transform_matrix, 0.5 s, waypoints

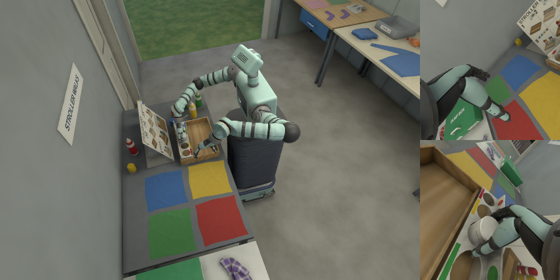R 514 -35 95, 0 0 -100, 25 97 0, 74, tips 13 -4 105, 18 83 106, 3 82 106. L 413 380 397, 0 0 -100, -100 0 0, 81, tips 13 10 103, 18 -89 104, 3 -90 105. Base. Camera 497 1088 1356, -10 -63 -77, -97 24 -7
right matrix: -0.970 0.245 -0.001 0.514 0.245 0.970 0.002 -0.035 0.001 0.001 -1.000 0.095; gripper: 0.074; thumb: 0.013 -0.004 0.105; index: 0.018 0.083 0.106; middle: 0.003 0.082 0.106
left matrix: 0.000 -1.000 -0.004 0.413 -1.000 0.000 -0.003 0.380 0.003 0.004 -1.000 0.397; gripper: 0.081; thumb: 0.013 0.010 0.103; index: 0.018 -0.089 0.104; middle: 0.003 -0.090 0.105
base: 0.000 0.000 0.000

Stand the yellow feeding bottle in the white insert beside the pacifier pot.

right matrix: -0.968 0.249 0.000 0.514 0.249 0.968 0.002 -0.036 0.001 0.001 -1.000 0.137; thumb: 0.012 -0.004 0.105
left matrix: 0.000 -1.000 -0.004 0.413 -1.000 0.000 -0.005 0.380 0.005 0.004 -1.000 0.397
